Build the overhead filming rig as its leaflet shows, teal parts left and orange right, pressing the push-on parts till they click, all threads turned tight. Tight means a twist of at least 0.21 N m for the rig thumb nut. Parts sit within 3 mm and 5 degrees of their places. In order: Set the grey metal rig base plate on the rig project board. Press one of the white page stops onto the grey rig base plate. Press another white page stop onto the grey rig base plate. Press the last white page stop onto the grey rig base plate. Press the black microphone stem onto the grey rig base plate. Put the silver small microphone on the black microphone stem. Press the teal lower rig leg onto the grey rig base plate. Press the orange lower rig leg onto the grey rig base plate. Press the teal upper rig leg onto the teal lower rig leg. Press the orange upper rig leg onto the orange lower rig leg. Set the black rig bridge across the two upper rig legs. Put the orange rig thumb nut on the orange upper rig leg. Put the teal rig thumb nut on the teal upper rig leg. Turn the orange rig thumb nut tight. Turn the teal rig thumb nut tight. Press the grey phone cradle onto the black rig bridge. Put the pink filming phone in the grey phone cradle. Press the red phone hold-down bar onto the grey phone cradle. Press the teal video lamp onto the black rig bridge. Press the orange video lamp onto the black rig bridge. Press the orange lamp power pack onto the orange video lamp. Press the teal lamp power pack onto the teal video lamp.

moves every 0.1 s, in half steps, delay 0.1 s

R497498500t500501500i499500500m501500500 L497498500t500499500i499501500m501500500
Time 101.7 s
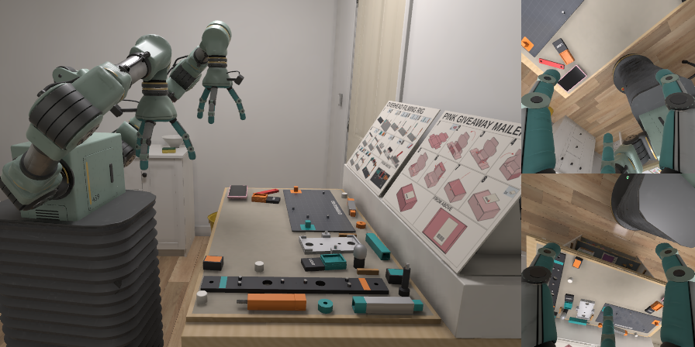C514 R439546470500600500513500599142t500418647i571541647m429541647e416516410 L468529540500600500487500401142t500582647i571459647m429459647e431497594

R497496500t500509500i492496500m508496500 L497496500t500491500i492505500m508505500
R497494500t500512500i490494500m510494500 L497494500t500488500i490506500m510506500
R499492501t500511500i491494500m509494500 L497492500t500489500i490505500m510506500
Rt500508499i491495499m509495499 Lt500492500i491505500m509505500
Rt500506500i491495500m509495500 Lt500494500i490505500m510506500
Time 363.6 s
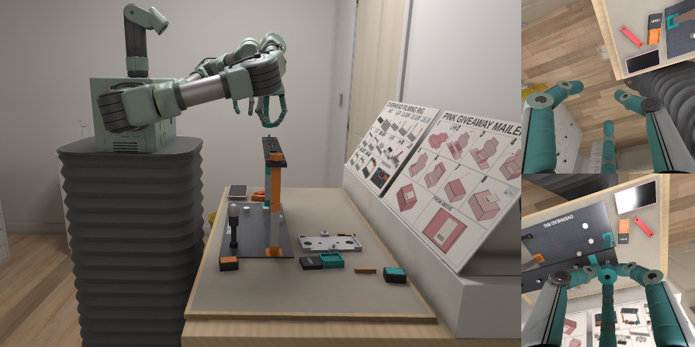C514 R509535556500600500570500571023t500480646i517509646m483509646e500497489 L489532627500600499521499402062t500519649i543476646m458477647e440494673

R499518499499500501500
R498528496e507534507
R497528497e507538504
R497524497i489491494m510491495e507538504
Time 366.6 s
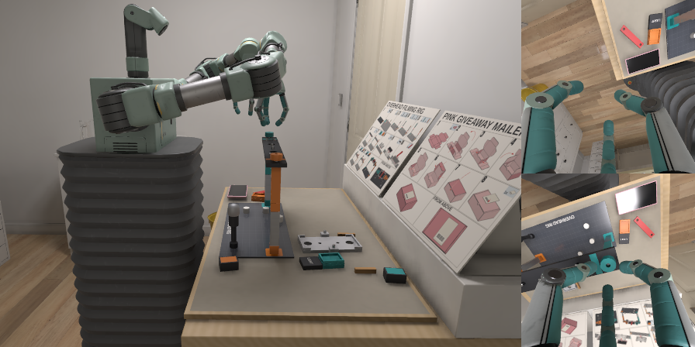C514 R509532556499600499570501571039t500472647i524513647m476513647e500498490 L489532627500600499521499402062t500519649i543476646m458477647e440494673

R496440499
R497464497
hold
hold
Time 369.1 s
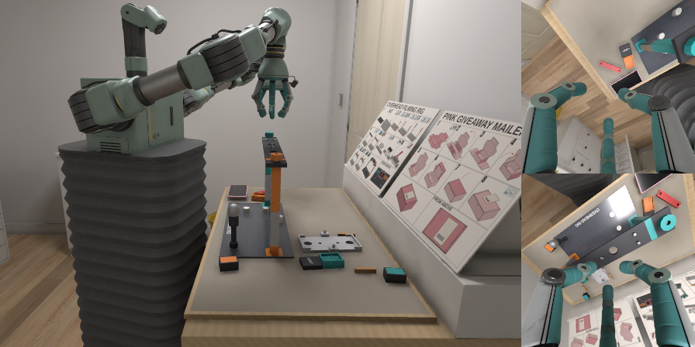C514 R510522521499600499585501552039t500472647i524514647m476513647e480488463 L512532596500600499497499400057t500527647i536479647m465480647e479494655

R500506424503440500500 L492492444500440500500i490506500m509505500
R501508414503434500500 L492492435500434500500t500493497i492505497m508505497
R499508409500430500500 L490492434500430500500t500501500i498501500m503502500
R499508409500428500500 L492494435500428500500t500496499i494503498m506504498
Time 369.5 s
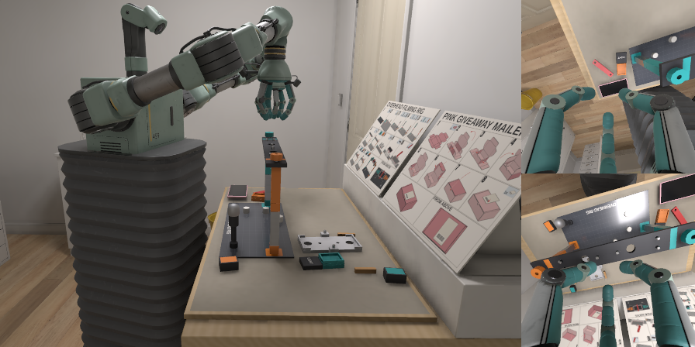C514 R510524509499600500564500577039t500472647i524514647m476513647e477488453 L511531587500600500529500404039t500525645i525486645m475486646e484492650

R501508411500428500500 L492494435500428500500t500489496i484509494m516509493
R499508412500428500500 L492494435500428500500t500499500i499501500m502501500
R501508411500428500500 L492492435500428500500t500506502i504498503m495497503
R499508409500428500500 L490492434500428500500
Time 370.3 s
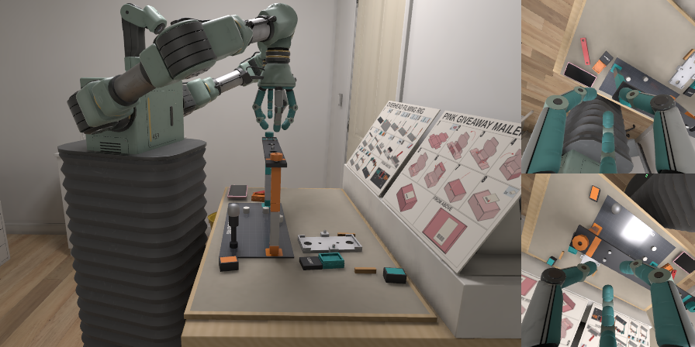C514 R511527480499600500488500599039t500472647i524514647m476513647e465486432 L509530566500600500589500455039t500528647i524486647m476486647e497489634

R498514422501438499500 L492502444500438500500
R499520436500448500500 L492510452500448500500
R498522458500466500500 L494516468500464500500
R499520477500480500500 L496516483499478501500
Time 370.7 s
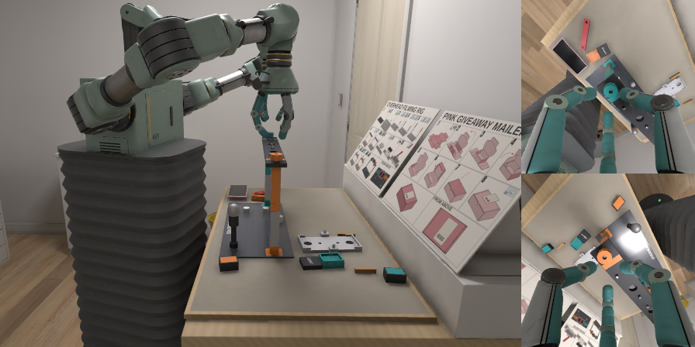C514 R511530467500600500456500590039t500472647i524514647m476513647e459486424 L509530557500600501599500488040t500528647i524486647m476486647e503489625

R498514490 L497512494
hold
hold
hold
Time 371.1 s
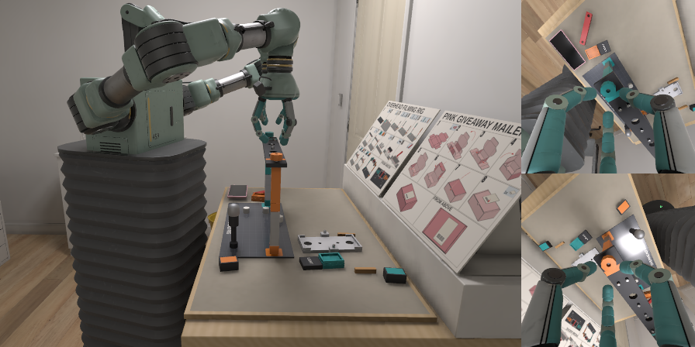C514 R512533465499600500450499587039t500472647i524514647m476513647e458488422 L508533555499600500600501495040t500528647i524486647m476486647e504491623

hold
R497504500t500501500i499499500m501500500 L496502499t500499500i498501500m501501500
R496510502t500504499i494497498m506497498 L496510499
R496520502499500499500t500501500i499500500m501500500 L496520499500500497500i499500500m501500500
R496528502 L497530500
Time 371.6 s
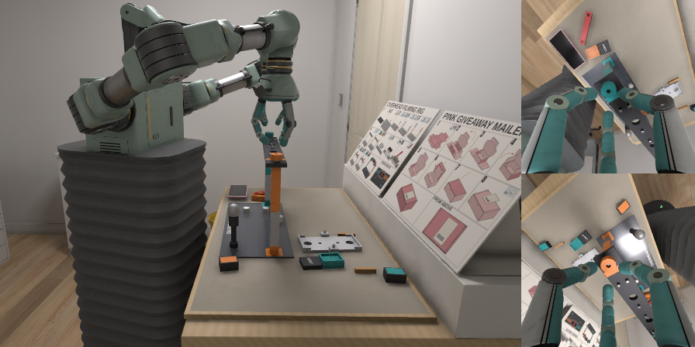C514 R511534465500600500450500587034t500474646i522512646m478512646e458489422 L508534555499600500600501494038t500527647i523487647m477487647e504492623

R496536502i502501501 L497536500
R496538502 L497538500
R497532500 L497532500
R497524500 L497524500
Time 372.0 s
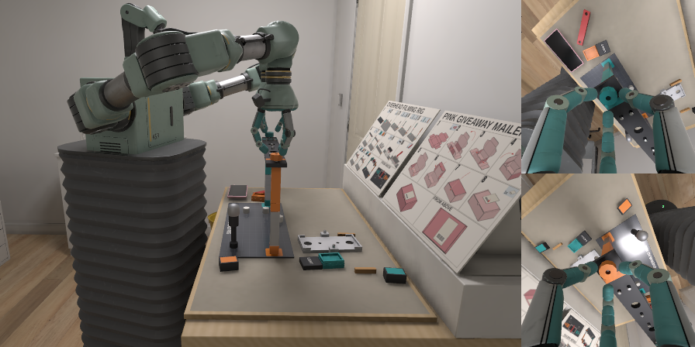C514 R511540466500600500450500587037t500474647i523513647m477513647e458492421 L508540555500600500600500495038t500527647i523487647m477486647e505495624

hold
hold
L497500500
hold
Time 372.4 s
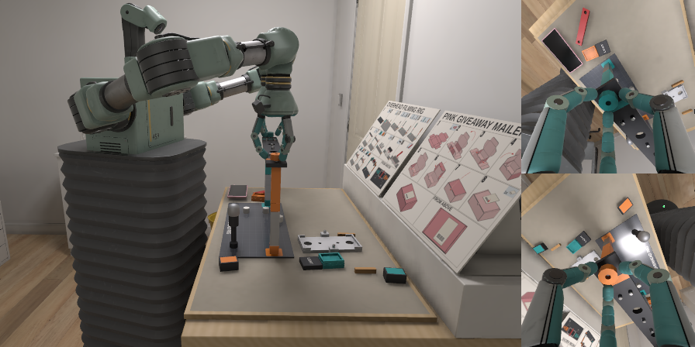C514 R511542466500600500450500587037t500474647i523513647m477513647e459494420 L508542555500600500600500494038t500527647i523487647m477486647e506497624

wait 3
R499498501
L497498500
hold
hold
R497500500500502500500t500504500i496498500m504498500 L497498500500502500500t500496500i496503500m504502500
R497500500500510500500t500505500i495497500 L497498500500510500500t500495500i495503500m505503500
R497498500500542500500t500505500m504497500 L497498500500542500500t500495500i495503500
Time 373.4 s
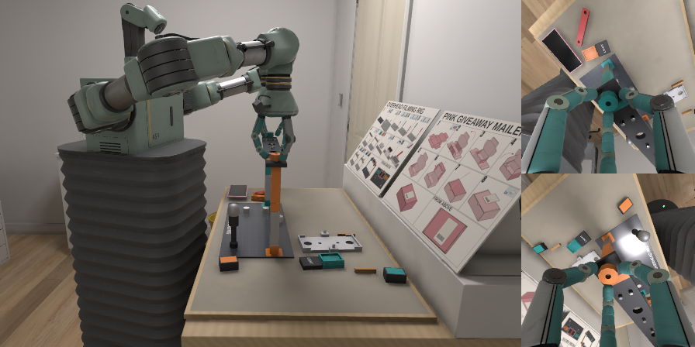C514 R511542466500600500451500587036t500474647i522513647m478513647e459494420 L508543555500600500600500494036t500526647i523487647m478487647e506498624

R497498500500576500500t500505500i495497500m504497500e510524501 L497498500500578500500t500495500i495503500m505503500
R497498500499604499500t500505500i495497500m504497500 L497498500500604500500t500495500i495503500m505503500
R496498502500616500500t500500499i499500500m505498500 L499496499499616499500t500499499i498501499m501501499
R496498502500620500500t500503498i494498497m504498498 L499498499499620499500t500495497i492505496m507504496
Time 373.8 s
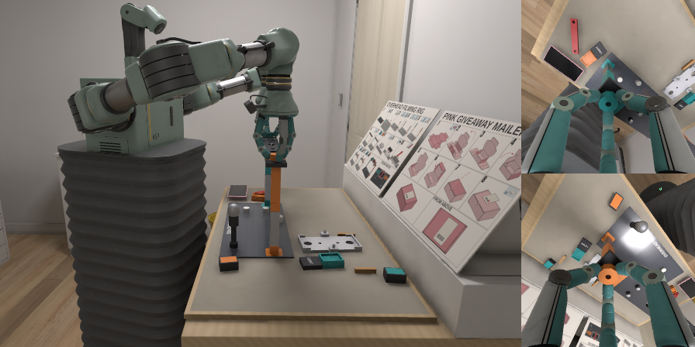C514 R512542466500600500482500598026t500479647i519510648m482510647e460497420 L508543555500600500592500461026t500521647i518489648m482490647e505496625

R496498502500620500500t500509496i488494494m509495495 L497498500499620499500t500490495i487508492m514507492
R496498499500620500500t500514495i484492492m514492492 L497496500500620500500t500487494i483511490m518509490
R496496499499620499500t500511496i487493494m511494494 L496496499501622499500
R496496502500622497500 L496496499501622499500
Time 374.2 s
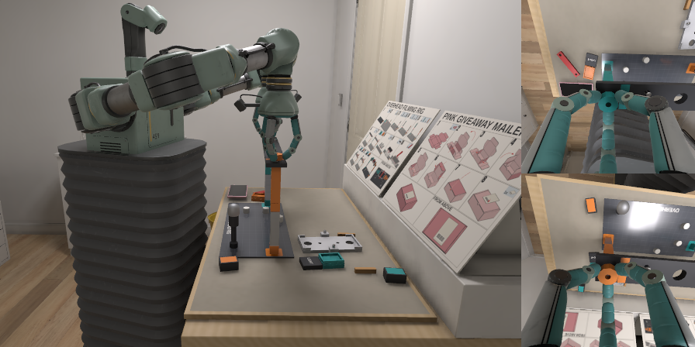C514 R512543466500600500548501588023t500480646i518510647m483509646e461500420 L509543555500600499548499412024t500520646i516490646m482490646e504494625

R496496502500616500500 L496494499499616499500
R496496502501584499500 L497494500500584500500m517509491
Rt500511496i486491493m512492494
R497496503500518500500t500512495i485490492m514491493
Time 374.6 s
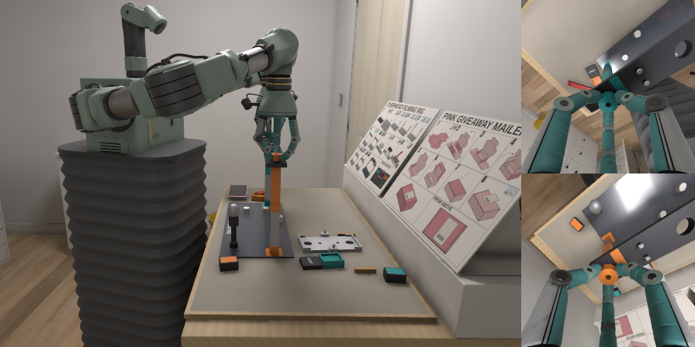C514 R511543466500600500591500542023t500480646i517510647m483510646e462504420 L509543555500600499486499401023t500520646i516490646m483490646e503492625

Rt500513494i483489491m516491492
hold
hold
R496496502500496500500t500507497i492495496m508496496 L497494500499498499500t500494498i492505496m509504496
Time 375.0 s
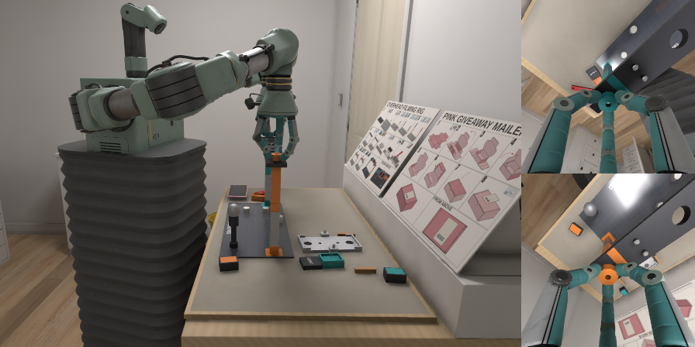C514 R511543466499600500594501535023t500480647i517510647m483509646e462504420 L509543555500600500478500402023t500520646i516490646m483490646e503491625

R497496500500488500500t500500501i499500500m500500501 L499496499499488499500t500499500i499500500m501500500
R497496500500450500500t500498500i501501500m499501500 L499496499500450500500t500502500i501499500m499499500
R497496500501408499500t500497500i502501500m498501500 L496496499500408500500t500503500i502499500m498499500
R497498500501378499500t500497499i504501499m498502499 L496496499500376500500i502499499m498500499
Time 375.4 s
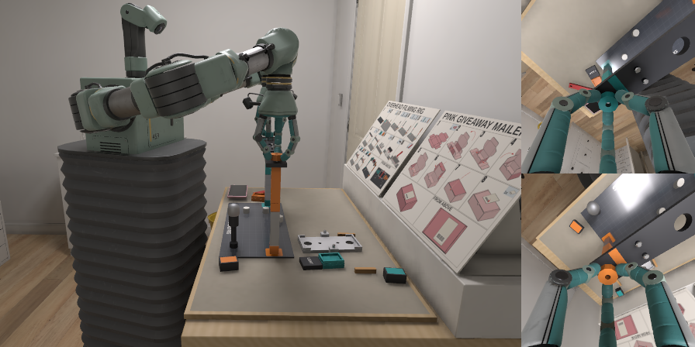C514 R511542466499600500588501548027t500478647i518511647m481510647e462504420 L509543555500600499493499400027t500521646i518489647m481488647e503492625

R497498500500364500500t500497499m498502499 L496498499500360500500
R499498499500360500500t500498500i503501500 L497498500500356500500
R499498499500358500500 L499498499500354500500t500501500i502499500m499499500
R499498499500358500500m499501500 L497498500500354500500
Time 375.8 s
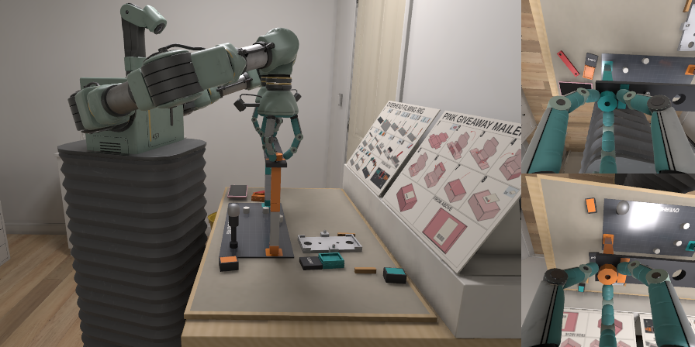C514 R512542466500600500531500595033t500475647i521512647m479511646e460499420 L509542555501600500564499423030t500523646i520488646m480489646e504494625

R497498500500358500500 L497498500500354500500
R497496500500358500500 L497498500500354500500t500501500
R496498499500358500500 L497498500500354500500
R496496499500358500500 L497498500500354500500
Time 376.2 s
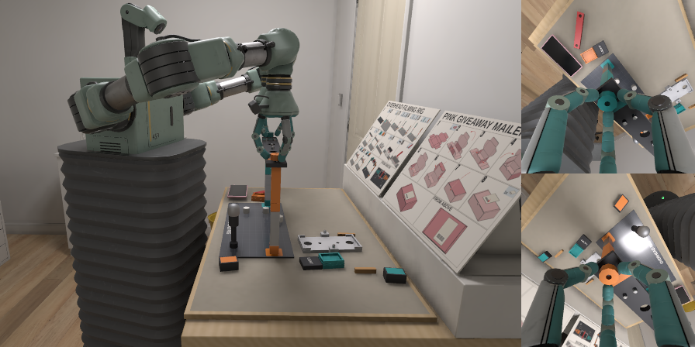C514 R512542466500600500453500588034t500475647i522512647m478512646e459495420 L509542555501600500600499495033t500524646i521488646m479488646e506497624

R496498499500356500500 L496498499500354500500
R497496500501356499500 L496498499500354500500
R497498500500356500500 L496498499500354500500
R497498500500358500500e500490506 L497498500500352500500
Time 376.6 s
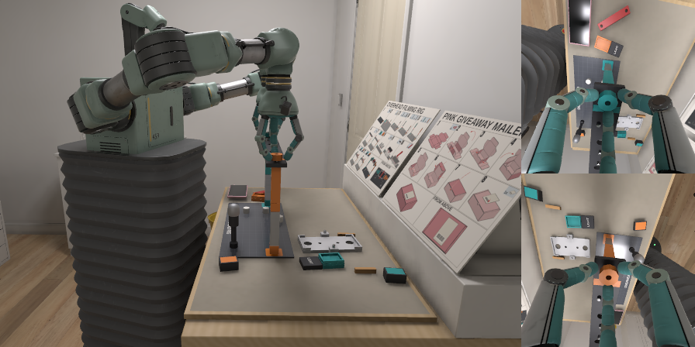C514 R511542466500600500404500527034t500475647i522512647m478512646e458491420 L509543555501600500571499570033t500525646i521488646m479488646e507501623

R497498500500358500500 L497498500500352500500
R497498500500358500500 L497498500499354501500
R497496500500358500500 L497498500499362501500
R497498500500358500500 L497498500500400500500
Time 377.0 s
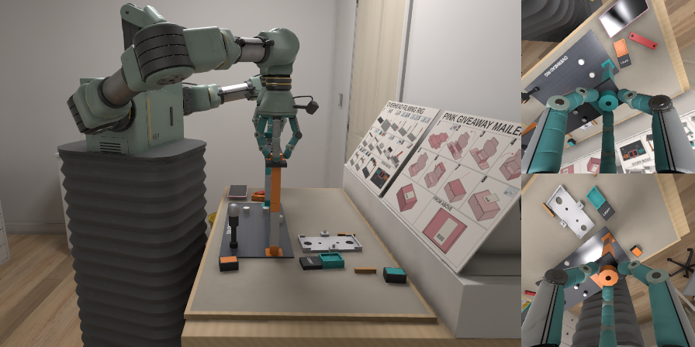C514 R512542466500600500414500449034t500475647i522512647m478512646e457489421 L509543555500600500496500600033t500525646i521488646m479488646e509506621

R497498500500358500500 L497498500500444500500
R497498500500356500500
R497496500500356500500
R497498500500356500500
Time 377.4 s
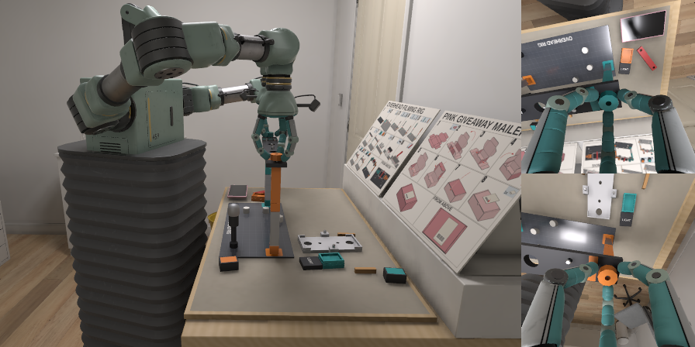C514 R512542466500600500477500403034t500475647i522512647m478512646e456486421 L509543555500600500463500593033t500525646i521488646m479488646e510508621

R497498500500358500500
R497498500500358500500
R497496500500358500500
R497498500500358500500
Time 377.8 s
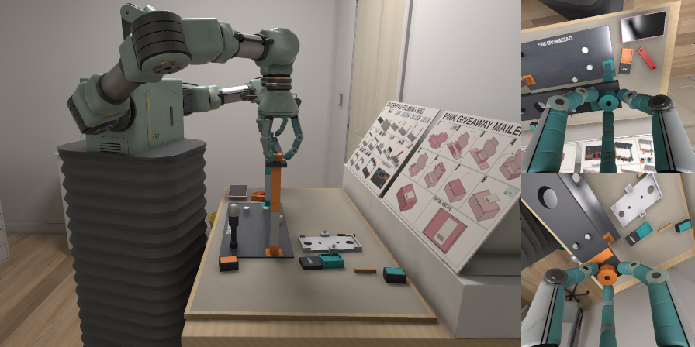C514 R512542466500600500554500416034t500475647i522512647m478512646e455484422 L509543555500600500463500593033t500525646i521488646m479488646e510508621

R497498500500364500500
R497498500500402500500
R497496500500444500500
hold
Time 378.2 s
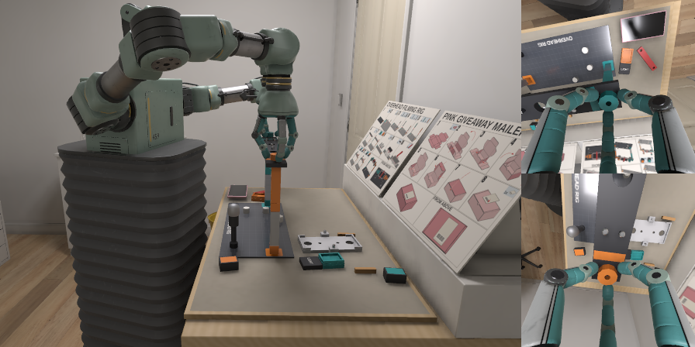C514 R512542466500600500595500469034t500475647i522512647m478512646e455482423 L509543555500600500463500593033t500525646i521488646m479488646e510508621

hold
hold
hold
R497500500500504500500t500506500i495498500m504498500 L497498500500502500500t500496500i496502500m503502500
R497500500500512500500 L497498500500510500500
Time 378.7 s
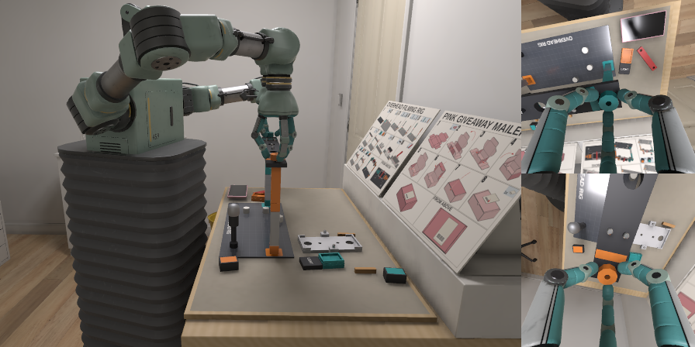C514 R512542466500600500597500474034t500475647i522512647m478512646e455482423 L509543555500600500463500593033t500525646i521488646m479488646e510508621

R497500500500548500500t500506500i495497500 L497498500500546500500t500496500m503502500
R497498500500590500500t500500499i495497500m504498501 L499498499500588500500t500501500i496502500m503502500
R497498500500620500500t500502499i498499499m501499500 L499498499500618500500i496503500m500499500
R497498500500634500500t500507497i493496496m506495497 L499498499500632500500t500496499i497503499m504501499
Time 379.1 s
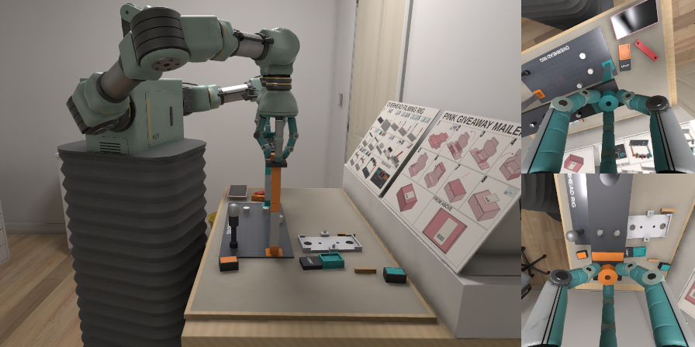C514 R512542466500600500584500446026t500478647i518510648m482511647e455483423 L509543555499600500492500600027t500523647i517489647m481490646e509507621

R497498500500640500500t500513495i487493493m512492493 L497498500499636499500t500490497i493506496m509505496
R497498500500642500500t500515494i483491491m516490491 L497498503499638499500t500487495i490509493m512507494
R497498500500642500500 L499498501499638499500t500490496i492509495m508505496
R497498500500640500500e508520497 L499496501501638499500i492509495
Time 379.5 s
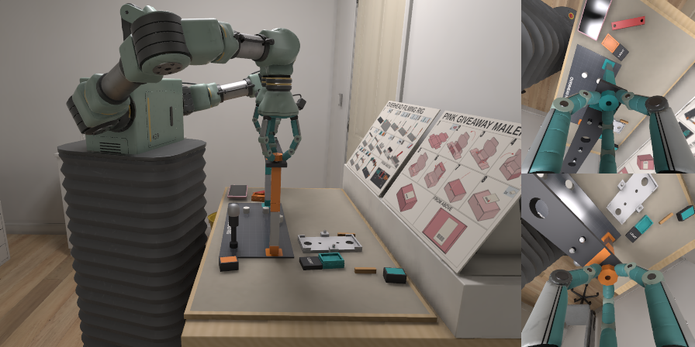C514 R511543466500600500522500402023t500480647i516510646m483511646e456484422 L509543555500600500563500577023t500521646i515488646m485490645e508502623

R497496500499640499500m515489491 L497496500501638499500t500490496i490511494m509507495
R499496501499642499500 L499496499499640499500t500488495i489512492m510508494
R499496501500642500500 L500496500499640499500t500487494i487513491m512509493
R499496501500642500500 L500496500499640499500
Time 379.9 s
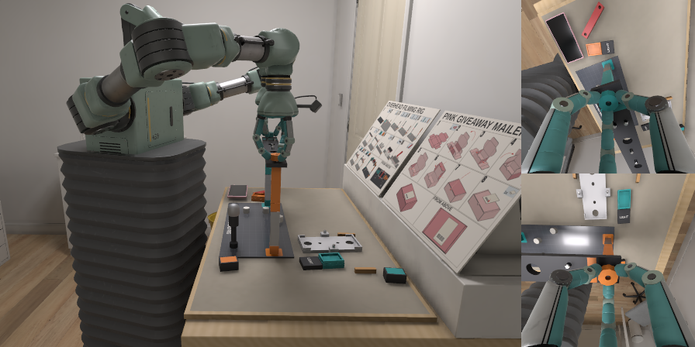C514 R511543466500600500446500416023t500481647i516510646m483511646e456487421 L508543555500600500599500510023t500521646i516488646m485490645e506498624

R497496500500642500500 L500496500499638499500
R497496500500640500500 L500496500500638500500
R497496500499640499500 L501496499499638499500
R497496500499640499500 L500496497499638499500i488514491
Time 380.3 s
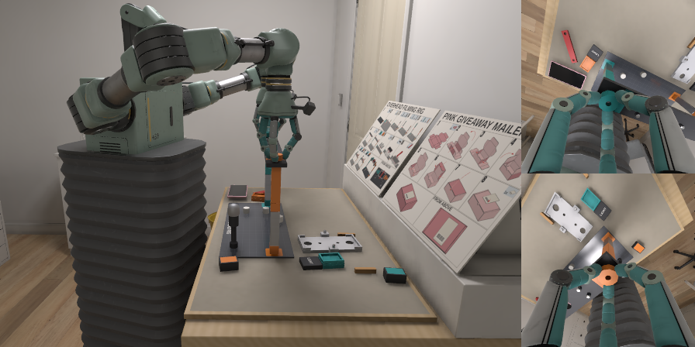C514 R511543466500600500402500480023t500481647i516510646m483511646e457489421 L508543555500600500578500437023t500520646i515488646m485490645e505495625

R497496500500642500500 L500496497499640499500
R497496500500642500500 L500496497499640499500
R499496499500642500500e511528500 L500496497500640497500
R499496499500642500500 L500494497499638499500
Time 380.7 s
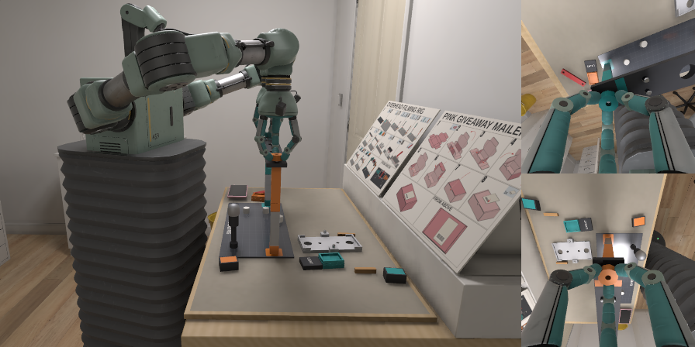C514 R511543466500600500417500556023t500481647i517510646m483511646e458492420 L508543556500600499510499401023t500520646i515489646m485490645e504492625

R497496500501642499500m514488491 L500494497499638499500i489515492m511510493
R497496500501642499500 L498494496499638499500
R497496500500640500500 L498496496499640499500
R499496499500640500500 L498494496500640497500
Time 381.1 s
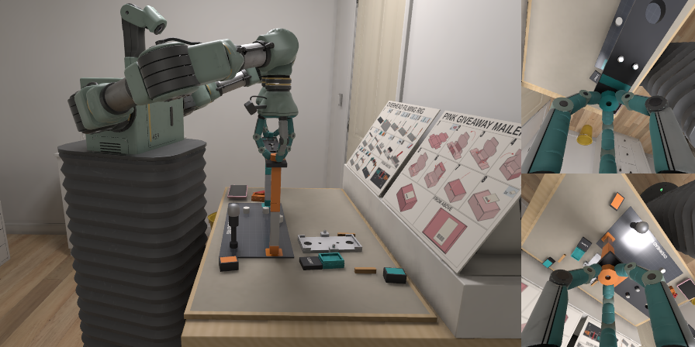C514 R511543466500600500482500598023t500480647i517510646m483510646e459496420 L509543556499600499438499422023t500520646i515489646m484490645e503490626

R499496499500640500500 L498494496500640497500
R497496500500642500500 L496494496500638500500
R497496500500642500500 L496494496500638500500
R497496500500634500500 L496494496500632500500
